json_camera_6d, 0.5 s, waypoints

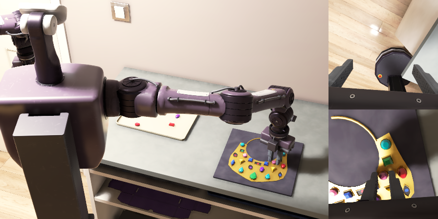R 402 182 1813, 3 78 63, 80 36 -48, 19. L -505 -97 1933, 3 78 63, 100 -2 -2, 110. Base. Camera 1320, -3 -78 -63
{"right": {"position": [0.402, 0.182, 1.813], "rotation": [0.600, -0.515, 0.612, 0.799, 0.356, -0.484], "gripper": 0.019}, "left": {"position": [-0.505, -0.097, 1.933], "rotation": [-0.001, -0.625, 0.780, 1.000, -0.025, -0.019], "gripper": 0.110}, "base": [0.000, 0.000, 0.000]}

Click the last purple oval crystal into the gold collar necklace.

{"right": {"position": [0.376, 0.150, 1.813], "rotation": [0.600, -0.516, 0.611, 0.799, 0.356, -0.484], "gripper": 0.025}, "left": {"position": [-0.506, -0.097, 1.933], "rotation": [-0.001, -0.627, 0.779, 0.999, -0.026, -0.019], "gripper": 0.110}, "base": [0.000, 0.000, 0.000]}
